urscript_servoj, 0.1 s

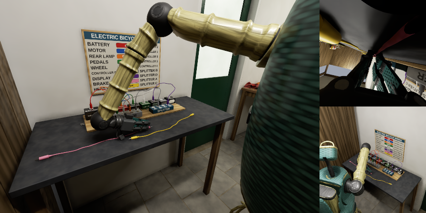R joints 108 -8 26 88 -57 -99 -5, 647 -124 30, -33 -88 -35, 94 -35 0, 11. Torso joints 660. Base. Camera 194 378 408, 54 -75 -37, -80 -59 3
servoj([1.8833, -0.1361, 0.4510, 1.5382, -1.0030, -1.7332, -0.0879])
rq_move(229)
set_torso([0.660])
set_base([0.000, 0.000, 0.0000])

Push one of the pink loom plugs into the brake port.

servoj([1.8903, -0.1339, 0.4534, 1.5448, -1.0000, -1.7321, -0.0900])
rq_move(255)
set_base([0.000, 0.000, 0.0001])
